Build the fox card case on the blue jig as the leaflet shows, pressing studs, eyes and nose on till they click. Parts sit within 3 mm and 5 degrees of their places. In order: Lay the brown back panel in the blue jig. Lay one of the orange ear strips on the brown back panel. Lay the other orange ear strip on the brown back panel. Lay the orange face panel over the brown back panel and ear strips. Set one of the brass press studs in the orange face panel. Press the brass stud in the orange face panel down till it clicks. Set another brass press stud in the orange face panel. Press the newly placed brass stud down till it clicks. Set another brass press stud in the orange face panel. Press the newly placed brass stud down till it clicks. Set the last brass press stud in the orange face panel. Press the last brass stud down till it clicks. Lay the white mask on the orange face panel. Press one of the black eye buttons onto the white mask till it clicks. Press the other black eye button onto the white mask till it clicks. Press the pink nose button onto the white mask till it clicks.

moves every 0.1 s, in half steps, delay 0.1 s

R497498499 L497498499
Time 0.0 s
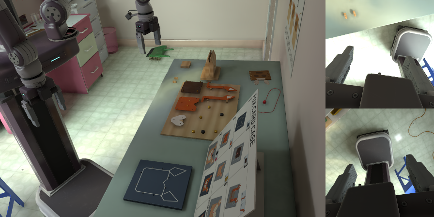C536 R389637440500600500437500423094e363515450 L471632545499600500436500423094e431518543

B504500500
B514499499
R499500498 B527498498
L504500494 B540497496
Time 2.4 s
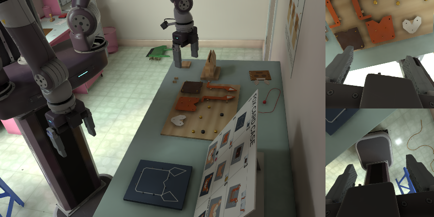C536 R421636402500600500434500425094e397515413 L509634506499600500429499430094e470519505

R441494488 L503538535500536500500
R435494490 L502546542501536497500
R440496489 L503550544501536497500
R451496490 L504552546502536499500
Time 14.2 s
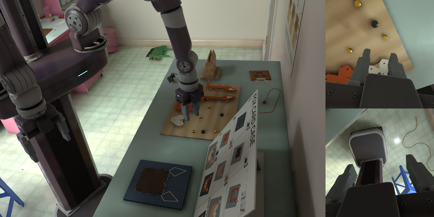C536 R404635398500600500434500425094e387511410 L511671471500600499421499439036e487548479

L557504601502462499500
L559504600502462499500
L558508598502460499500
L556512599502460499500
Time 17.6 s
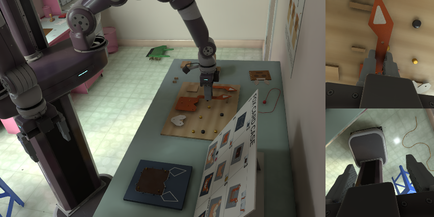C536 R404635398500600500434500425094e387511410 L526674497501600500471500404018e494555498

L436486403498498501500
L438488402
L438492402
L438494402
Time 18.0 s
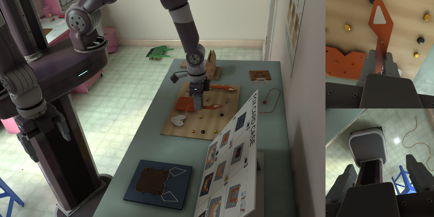C536 R404635398500600500434500425094e387511410 L514672477501600500472501404018e489550484

L438496402
L438498402
L436500403
L435502401
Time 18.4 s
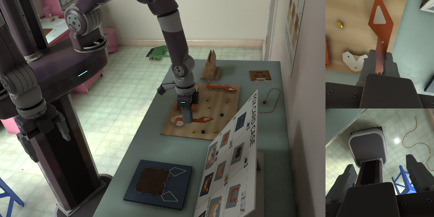C536 R404635398500600500434500425094e387511410 L501672457501600500472501404018e481548468

L438504402
L439508404
L439510404
L438512402498498501500
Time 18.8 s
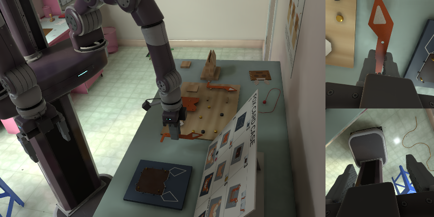C536 R404635398500600500434500425094e387511410 L489673437501600501472501404018e471550453

L439514404
L442516411
L449520423
L461520441
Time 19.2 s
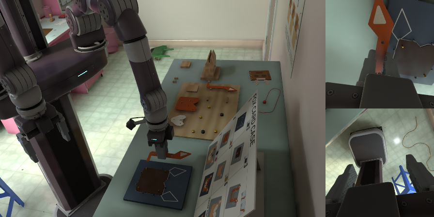C536 R404635398500600500434500425094e387511410 L478677419501600501473501404018e461556442

L473518458
L484512475
L492506489
L495502496
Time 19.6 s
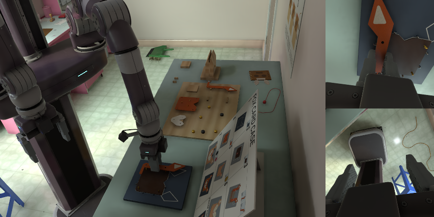C536 R404635398500600500434500425094e387511410 L474680413501600500472500404018e458559438

hold
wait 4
L500500504
hold
hold
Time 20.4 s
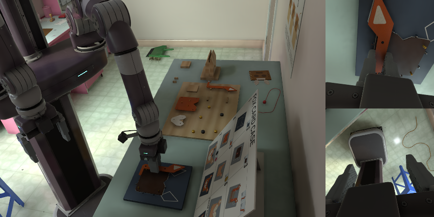C536 R404635398500600500434500425094e387511410 L474680413501600500472500404018e458560438

hold
L501500502
L501504502
L498506501
L498508501
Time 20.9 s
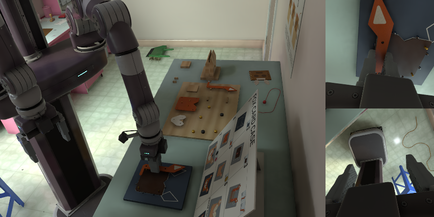C536 R404635398500600500434500425094e387511410 L474681413501600500472500404018e458561438

L498508501
L499508503
L499510503
L499510503
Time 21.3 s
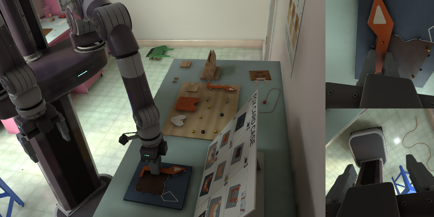C536 R404635398500600500434500425094e387511410 L474683413501600500472500404018e459563438

L500506500
L498498501
hold
hold
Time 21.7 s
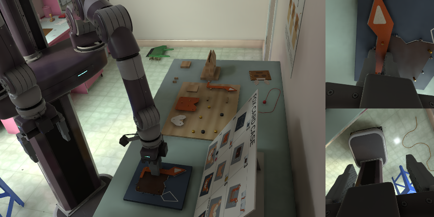C536 R404635398500600500434500425094e387511410 L474684413501600500472500404018e459563438

hold
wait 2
L501498502500500500510
L501498502500500500509
hold
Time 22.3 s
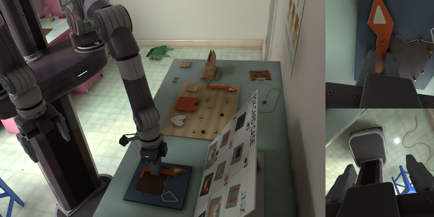C536 R404635398500600500434500425094e387511410 L474684413501600500472500404028e459563438

L499488503
L501472506
L513462525
L529462553500500500509
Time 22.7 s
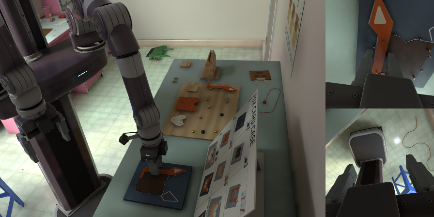C536 R404635398500600500434500425094e387511410 L474681414501600500472500404027e459559440

L542468577
L550474591
L555478598
L556482599
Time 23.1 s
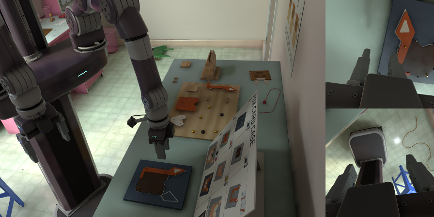C536 R404635398500600500434500425094e387511410 L483674430500600499472500404036e468551450

L556486599
L555490602
L554492600
L554492600
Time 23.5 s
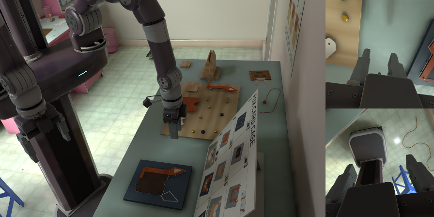C536 R404635398500600500434500425094e387511410 L495672450500600499472499404036e478548465

L555492602
L555494602502502499500
L557496601
L557498601
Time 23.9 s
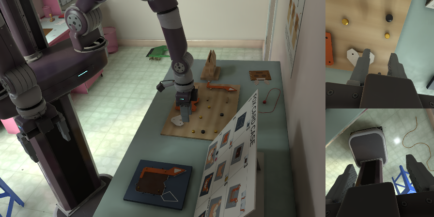C536 R404635398500600500434500425094e387511410 L507671470500600499471499404036e486547481

L555500602
L554500600
L554502600
L554502600
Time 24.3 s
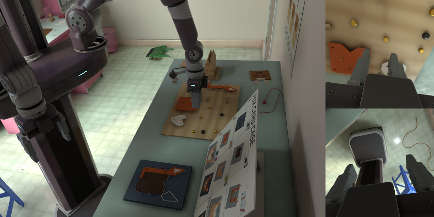C536 R404635398500600500434500425094e387511410 L518671491500600499471499404036e491550496

L554504600
L554506600
L554510600
L554512600
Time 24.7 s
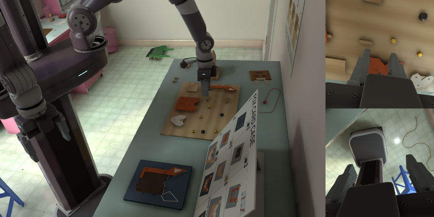C536 R404635398500600500434500425094e387511410 L530672511500600499471499404036e494557510

L551514593
L544516581502502499500
L534518563
L525516546
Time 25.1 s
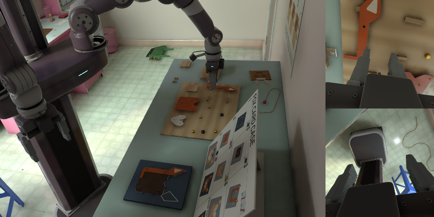C536 R404635398500600500434500425094e387511410 L541676529499600499471499404036e496568520

L513512527
hold
L499500503
hold
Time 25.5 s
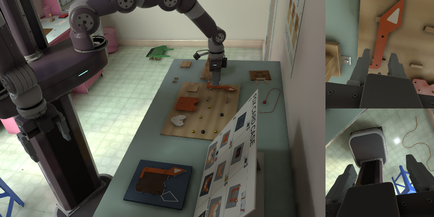C536 R404635398500600500434500425094e387511410 L543678534500600499471499404036e496571522

hold
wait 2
L496496497
hold
hold
